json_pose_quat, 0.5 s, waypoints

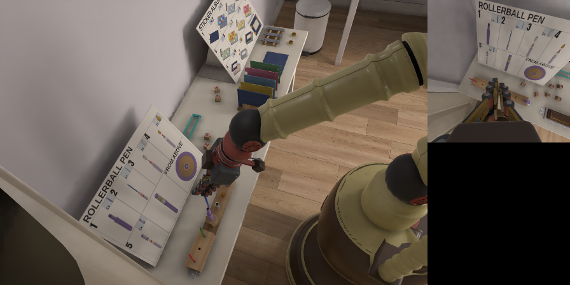R 473 324 265, 38 28 -88, 59 -81 0, 2. Camera 180 545 997, 39 -40 -83, -82 -56 -11
{"arm": {"position": [0.473, 0.324, 0.265], "rotation": [0.075, -0.922, -0.301, -0.231], "gripper": 0.002}}

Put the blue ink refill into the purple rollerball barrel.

{"arm": {"position": [0.472, 0.329, 0.261], "rotation": [0.077, -0.920, -0.305, -0.232], "gripper": 0.000}}
